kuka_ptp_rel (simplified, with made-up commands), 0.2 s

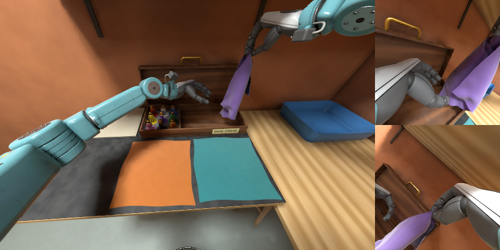R joints 145 58 -112 107 -106 39 -135, 612 -222 327, 50 18 -85, 80 29 53, 0, tips 15 44 122, 22 53 124, 4 54 124. L joints 86 16 -70 71 96 -32 44, 629 -105 163, -22 -86 -45, -96 27 -5, 44, tips 15 -17 124, 21 -76 125, 4 -77 125. Torso joints 228. Base. Head -3 43. Camera 184 -4 427, 73 -4 -68, -5 -100 0

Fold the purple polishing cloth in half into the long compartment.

R: PTP_REL {A1 -0.66, A2 0.06, A3 0.68, A4 -1.67, A5 5.70, A6 -2.17, A7 -6.94}
L: PTP_REL {A1 -1.42, A2 -3.66, A3 4.99, A4 -6.56, A5 7.66, A6 -5.60, A7 -10.72}
L: GRIP(44.5)
